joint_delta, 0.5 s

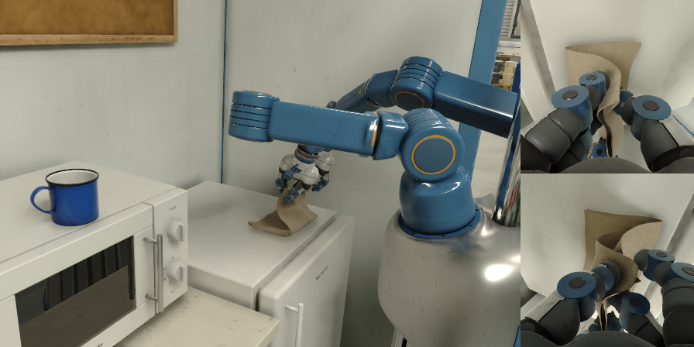R joints -63 89 -61 72 -101 -52 -57, 527 211 979, 18 32 -93, -64 -69 -36, 0, tips 0 1 113, 15 35 117, -22 8 119. L joints 69 66 72 127 67 -80 110, 435 293 979, 29 21 -93, 59 73 35, 0, tips 0 9 116, 18 -6 119, -15 -10 120. Torso joints 287. Camera -715 722 1426, 91 -27 -31, -27 -96 5

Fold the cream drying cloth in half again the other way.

R558569481331473489627501t500505495i500500500m507488494 L508522479410486553398500t500489493i497507496m500510495 T497
